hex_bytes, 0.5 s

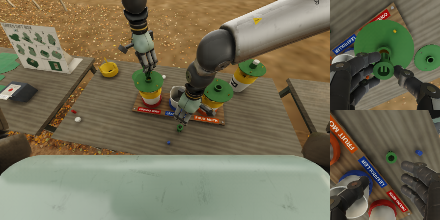R 98 445 233, 1 100 -1, -65 0 -76, 52, tips 0 -35 145, 23 34 146, 0 34 147, -23 33 147. L -89 344 433, 0 100 -2, -67 1 74, 28, tips 0 21 145, 23 -16 146, 0 -24 147, -23 -15 145. Base. Head 0 60. Camera 627, 0 87 50, 100 0 0

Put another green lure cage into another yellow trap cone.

7E88C1B3981780080095C8008008008008008008008008008008008007FD7EE86C800800800E4C800800800800800800800800800800800800800800800800800
